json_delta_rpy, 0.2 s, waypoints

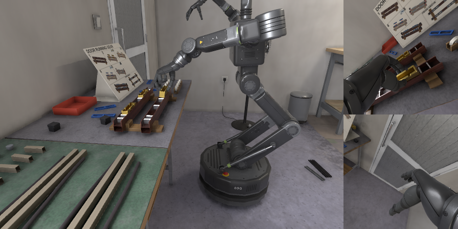R 340 -499 1258, 0 0 -100, 100 0 0, 96, tips 15 -12 123, 21 106 124, 4 106 125, -13 107 122, -28 104 102. L 425 459 933, 14 1 -99, -99 -1 -14, 19, tips 15 -29 124, 24 -63 125, 7 -63 125, -10 -43 56, -22 -42 51. Base. Camera 231 1396 1196, 16 -91 -38, -99 -16 -3

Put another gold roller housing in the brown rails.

{"right": {"position": {"x": 0.1, "y": 0.0, "z": 0.0}, "rotation": {"roll": 0.0, "pitch": 0.1, "yaw": 0.0}}, "left": {"position": {"x": -2.7, "y": 0.3, "z": -1.4}, "rotation": {"roll": -0.1, "pitch": 0.0, "yaw": 0.0}, "grip": 0.04, "thumb": {"thumb_x": 2.0, "thumb_y": -22.8, "thumb_z": -8.0}, "index": {"index_x": -2.1, "index_y": 10.9, "index_z": -3.7}, "middle": {"middle_x": -0.7, "middle_y": 10.9, "middle_z": -4.9}, "ring": {"ring_x": -0.2, "ring_y": -0.3, "ring_z": -0.1}, "little": {"little_x": 0.4, "little_y": 0.0, "little_z": 0.0}}}
